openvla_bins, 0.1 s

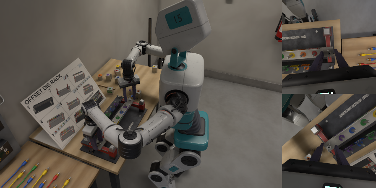R -73 31 1421, 1 78 63, -93 25 -28, 48. L -228 261 1143, 2 77 63, -34 60 -73, 48. Base. Camera 1004, -1 -77 -63

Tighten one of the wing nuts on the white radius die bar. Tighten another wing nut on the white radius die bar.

128 128 128 127 92 99 95 128 128 128 128 94 100 95 128 128 128
